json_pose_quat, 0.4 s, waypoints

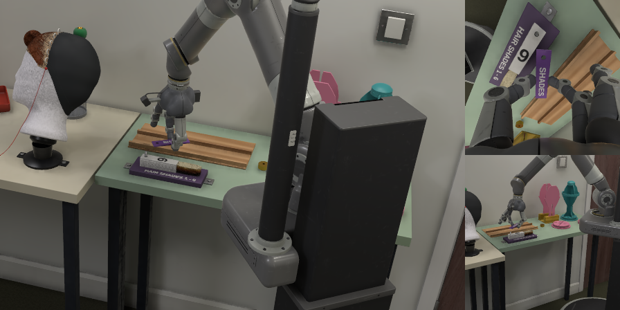R 592 128 86, 10 -1 -100, 99 -5 10, 21, tips 0 -24 175, 30 97 175, 0 20 177, -30 99 175. Base. Camera -1078 771 1059, 78 -39 -49, -40 -91 9
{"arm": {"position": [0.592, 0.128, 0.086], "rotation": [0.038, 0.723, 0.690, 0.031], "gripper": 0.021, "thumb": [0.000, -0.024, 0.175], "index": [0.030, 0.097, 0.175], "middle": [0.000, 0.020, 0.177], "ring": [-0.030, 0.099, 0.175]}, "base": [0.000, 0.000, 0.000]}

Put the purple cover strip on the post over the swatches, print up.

{"arm": {"position": [0.565, 0.162, 0.088], "rotation": [0.042, 0.853, 0.520, 0.021], "gripper": 0.006, "thumb": [0.000, -0.017, 0.173], "index": [0.030, 0.094, 0.176], "middle": [0.000, 0.010, 0.174], "ring": [-0.030, 0.095, 0.176]}}
